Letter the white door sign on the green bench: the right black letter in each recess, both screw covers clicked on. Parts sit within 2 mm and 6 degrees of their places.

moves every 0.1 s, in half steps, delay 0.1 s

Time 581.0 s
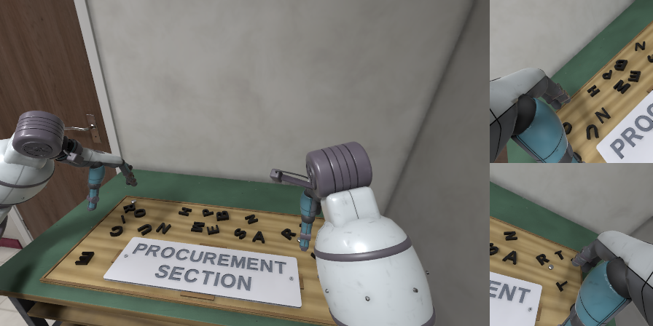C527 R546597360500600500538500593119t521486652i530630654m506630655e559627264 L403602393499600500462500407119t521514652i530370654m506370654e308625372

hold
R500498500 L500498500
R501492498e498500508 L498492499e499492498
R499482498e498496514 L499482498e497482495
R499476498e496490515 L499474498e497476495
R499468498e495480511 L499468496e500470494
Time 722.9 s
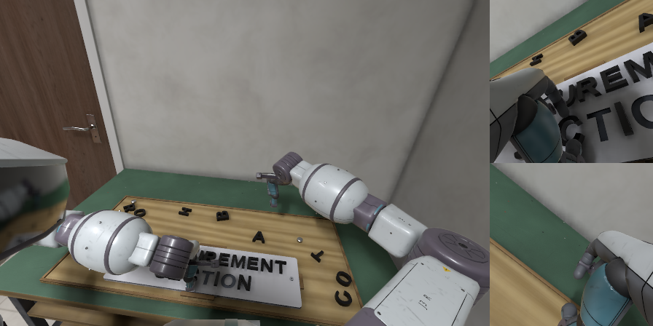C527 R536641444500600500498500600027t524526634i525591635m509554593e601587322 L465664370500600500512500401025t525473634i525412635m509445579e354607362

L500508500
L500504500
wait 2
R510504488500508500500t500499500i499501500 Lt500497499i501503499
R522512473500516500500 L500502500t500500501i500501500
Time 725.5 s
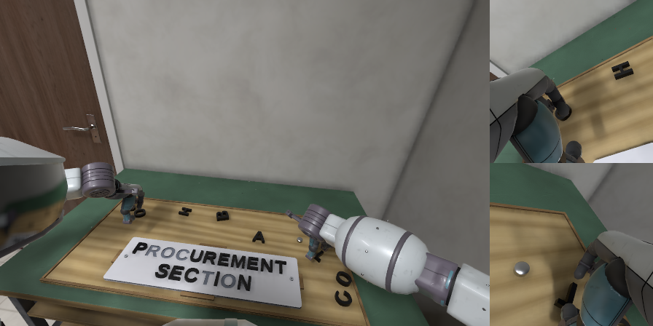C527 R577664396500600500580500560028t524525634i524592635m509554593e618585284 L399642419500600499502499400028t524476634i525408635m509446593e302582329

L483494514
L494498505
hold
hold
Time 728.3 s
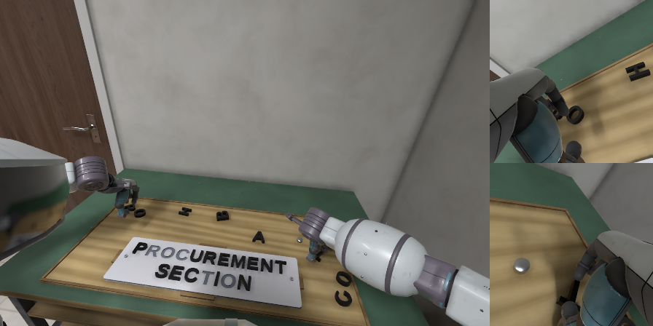C527 R578667396500600500580500560023t525528633i525588635m509554587e618585284 L396641422500600500502500400028t524476634i525408635m509446593e301582328

hold
Rm500500496
Re499492504
Rm500500496
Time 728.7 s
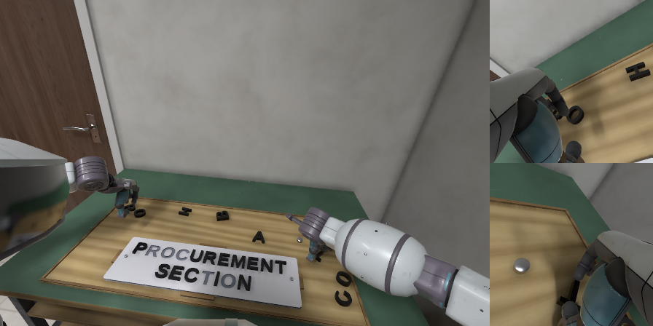C527 R578667396500600500580500560023t524528633i525588635m509555582e618585285 L396641422500600500502500400028t524476634i525408635m509446593e301582328

R500500500e501484502
Rm500501498e501484504
hold
Re501484502
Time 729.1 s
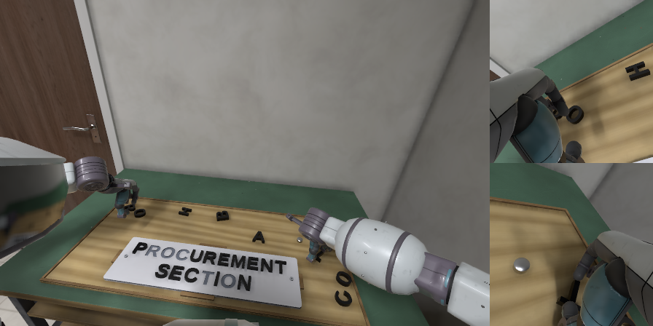C527 R578667396500600500580500560023t524528633i525588635m509555579e618583285 L396641422500600500502500400028t524476634i525408635m509446593e301582328

hold
R500500500e501484502
Re501482504
hold
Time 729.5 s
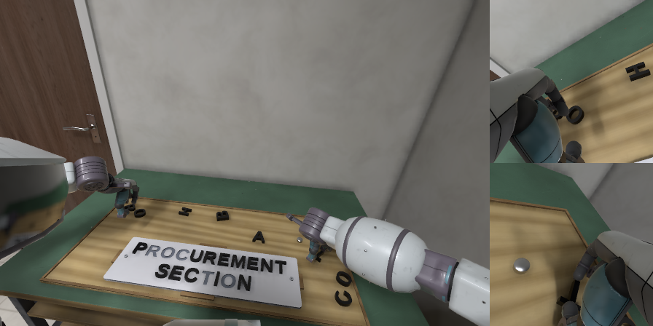C527 R578667396500600500580500560024t524528633i525588635m509555579e618579286 L396641422500600500502500400028t524476634i525408635m509446593e301582328

Re498488506
hold
Re498484508
Re501482504
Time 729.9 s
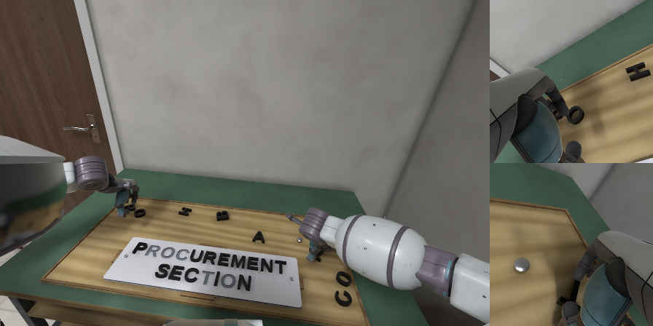C527 R578667396500600500580500560024t524528633i525588635m509555579e617576287 L396641422500600500502500400028t524476634i525408635m509446593e301582328

Re501480504
hold
Re498482508
Re498478508
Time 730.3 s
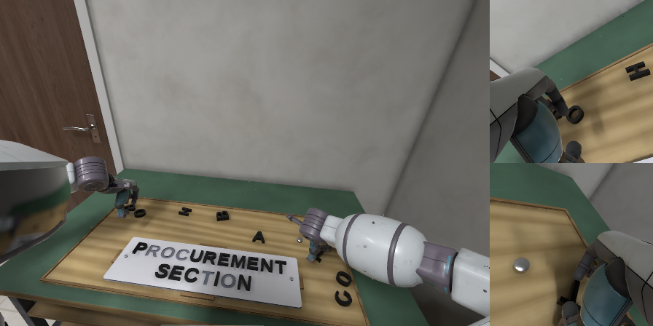C527 R578667396500600500580500560024t524528633i525588635m509555579e617573289 L396641422500600500502500400028t524476634i525408635m509446593e301582328

Re498478508
Re498482508
Re498478508
hold
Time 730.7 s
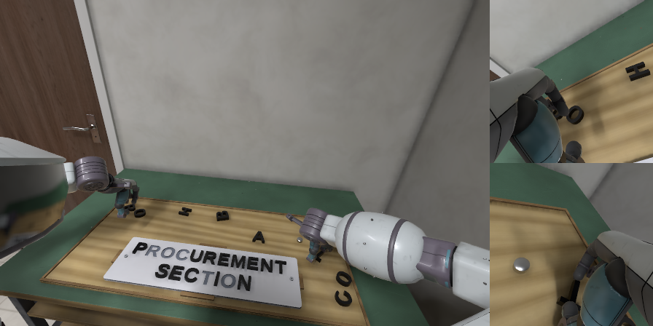C527 R578667396500600500580500560024t524528633i525588635m509555579e617570290 L396641422500600500502500400028t524476634i525408635m509446593e301582328

hold
R500502500
hold
hold
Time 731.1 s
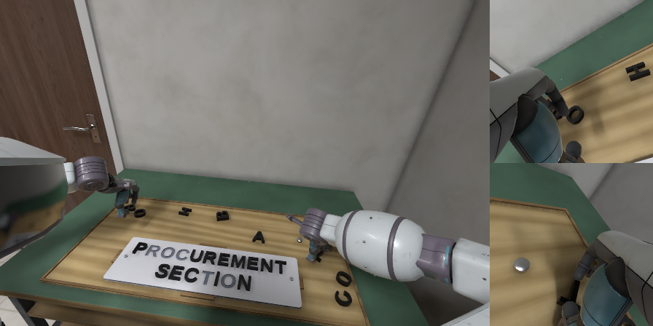C527 R578667396500600500580500560024t524528633i525588635m509555579e616568291 L396641422500600500502500400028t524476634i525408635m509446593e301582328

R500488500
R498476499500498500500e504506487
R488466497500488500500e508514473
R478468491500476500500e511520462
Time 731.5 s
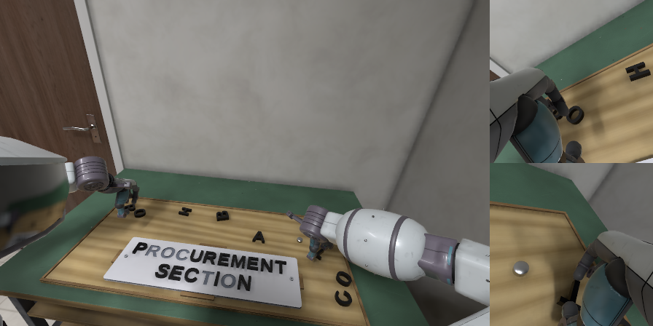C527 R577663396500600500578500563024t524528633i525588635m509555579e617569288 L396641422500600500502500400028t524476634i525408635m509446593e301582328

R460472488500454500500e513524450
R442480483500434500500
R433486480502424501500
R428492481501420502500
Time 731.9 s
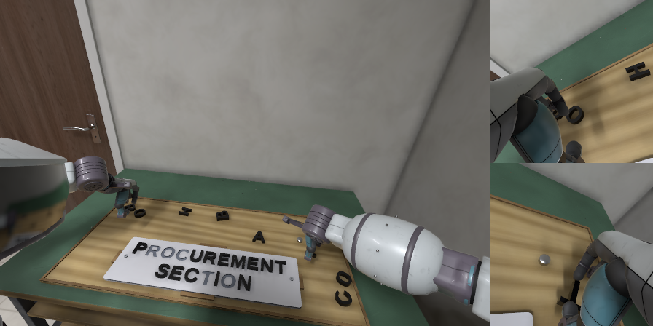C527 R566658393501600500545499589024t524528633i525588635m509555579e620573278 L396641422500600500502500400028t524476634i525408635m509446593e301582328

R428496481499420502500
R428494481499420502500
R428494481501420502500
R428496481501420504500
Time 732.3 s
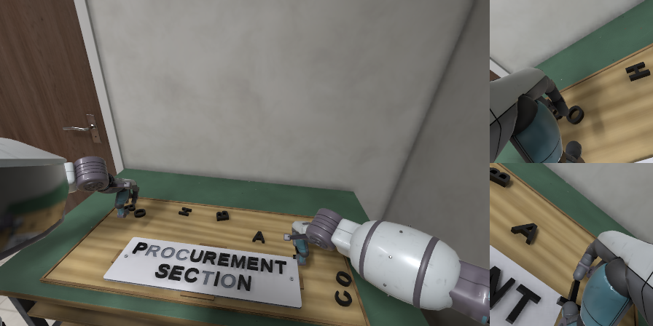C527 R551657389501600500488500599024t524528633i525588635m509555579e621575272 L396641422500600500502500400028t524476634i525408635m509446593e301582328

R430498482499420504500
R430498482499422504500
R430498482499424502500e494484542
R430498484499424502500e490480555
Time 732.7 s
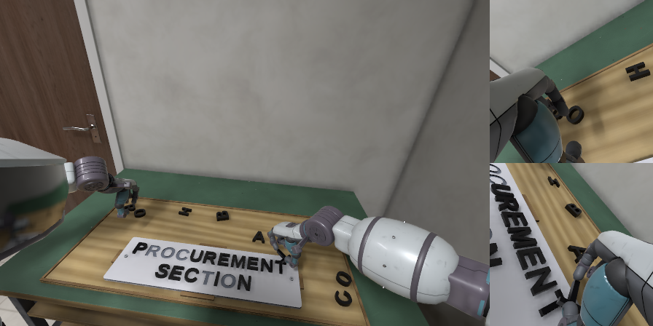C527 R539657385501600500442500582024t524528633i525588635m509555579e620574275 L396641422500600500502500400028t524476634i525408635m509446593e301582328

R430498484499422502500e484480570
R428502481498420501500 L500502500
R428500483498420501500
R426502481498418501500
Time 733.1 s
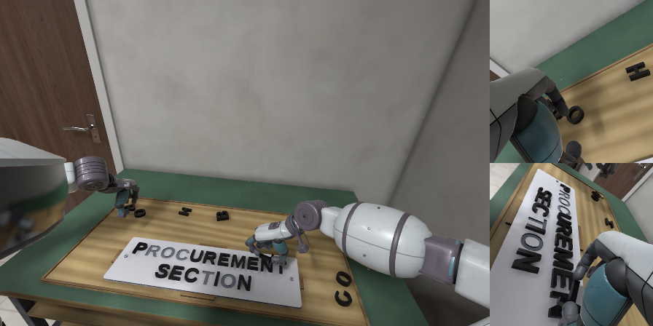C527 R524656381501600501407500537024t524528633i525588635m509555579e617571288 L396641422500600500502500400028t524476634i525408636m509446593e301582328

R426504481498418501500e462488601
R426504481498420501500e452488609
R426504481498420499500e445490611
R426504481498420499500e436494613
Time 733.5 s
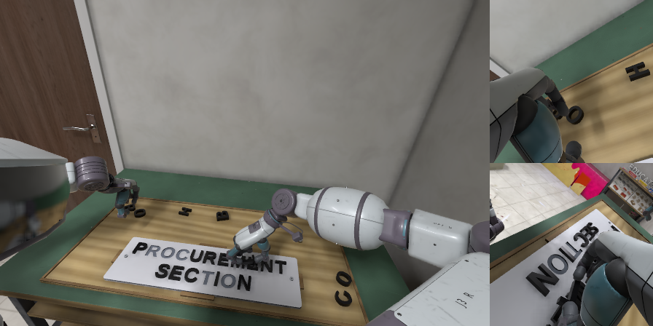C527 R507657377500600501404500473024t524528633i525588635m509555579e607568313 L396641422500600500502500400028t524476634i525408635m509446593e301582328

R426506481496418499500e427498614
R428504483498418499500e422496609
R426508481498420499500e412498608
R426508481499422498500e408498602
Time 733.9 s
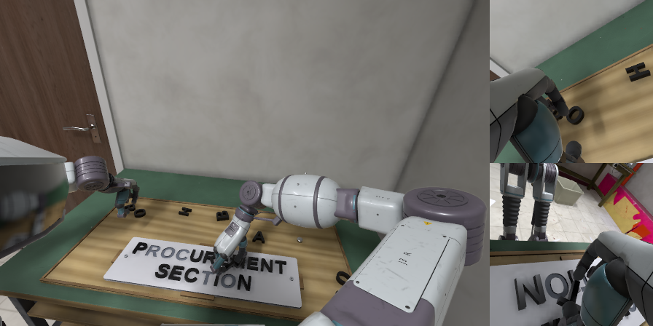C527 R492658373499600500436500424024t524528633i525588635m509555579e591568336 L396641422500600500502500400028t524476634i525408635m509446593e301582328

R430506482499426498500e407498591
R439506482501432498500e411500578
R454508487500448500500e429500556
R471514492500466500500
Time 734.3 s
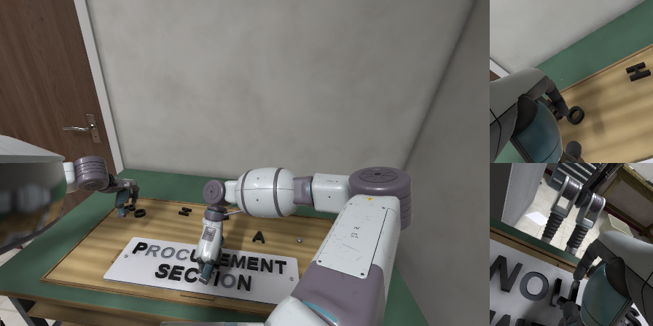C527 R479660369500600500479500402024t524528633i525588635m509555579e574567352 L396641422500600500502500400028t524476634i525408636m509446593e301582328

R487518496500484500500
R497518497
R500514500
R500506500500500500500
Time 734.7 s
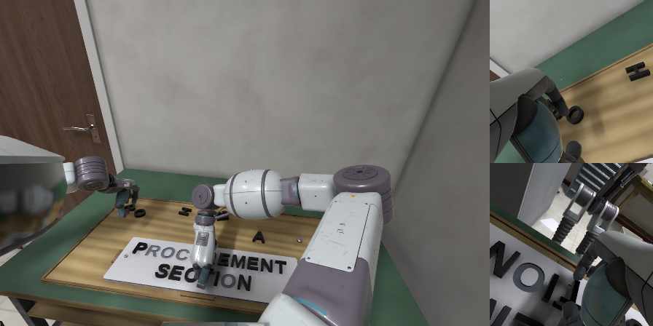C527 R477663369500600500486500401024t524528633i525588635m509555579e570569355 L396641422500600500502500400028t524476634i525408636m509446593e301582328

hold
hold
R501500502
R503502503
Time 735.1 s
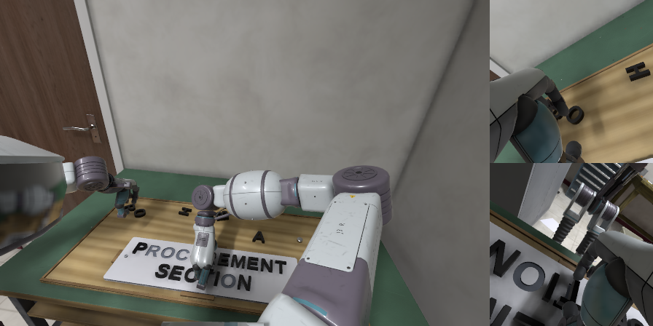C527 R477663369500600500486500401024t524528633i525588635m509555579e570570355 L396641422500600500502500400028t524476634i525408635m509446593e301582328

R503506503
R500510500
R500512500
R500512500
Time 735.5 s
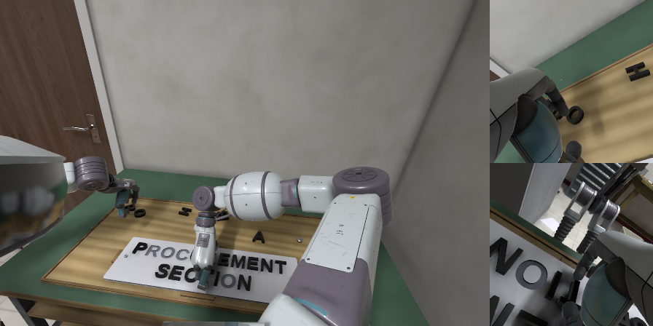C527 R477665369500600500486500401024t524528633i525588635m509555579e570571355 L396641422500600500502500400028t524476634i525408635m509446593e301582328

R500510500
hold
hold
R500506500t501507498i501492498
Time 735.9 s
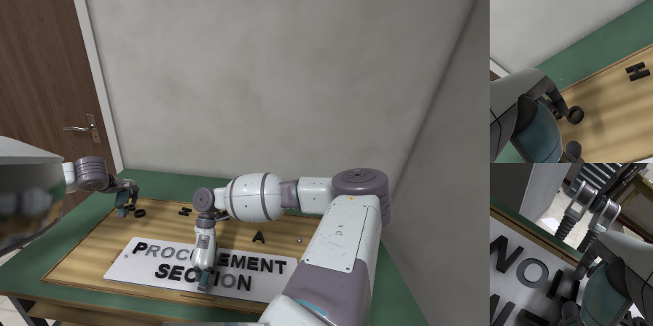C527 R477666369500600500486500401024t524528633i525588635m509555579e570571355 L396641422500600500502500400028t524476634i525408635m509446593e301582328

R500508500t501510497i501489497m500500501
R500508500t502511497i502488497
hold
Rm500500499
hold
Rt501509498i501491498
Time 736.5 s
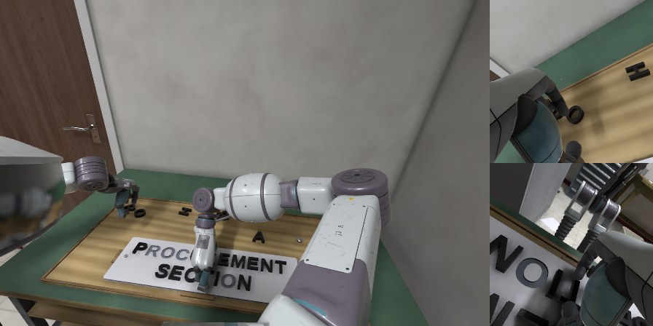C527 R477666369500600500486500401024t525528633i526588635m509555579e570571355 L396641422500600500502500400028t524476634i525408635m509446593e301582328

R502504501t500503499i500497499m500500501
R502502501t500499500i500501500
hold
R500498500t500498500i500501500e499490502
R498486499t500498500i500501500
R500474500t500497500i500503500
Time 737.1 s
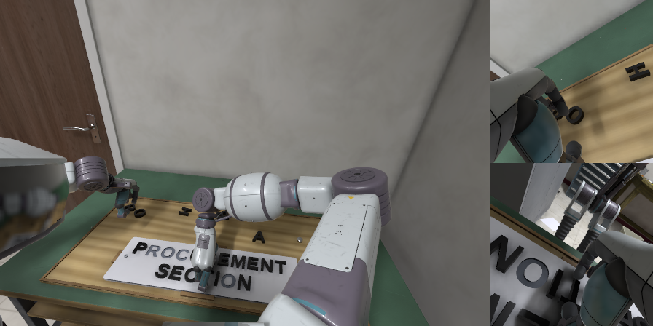C527 R477665369500600500486500401026t525526633i525589635m509555579e570570355 L396642422500600500502500400028t524476634i525408635m509446593e301582328

R518468501500504500500m500499505
R542470500500508500500i499502500m500498509
R577478502500512500500m500499509e563484450
R608484502500514500500m500500507e578486431
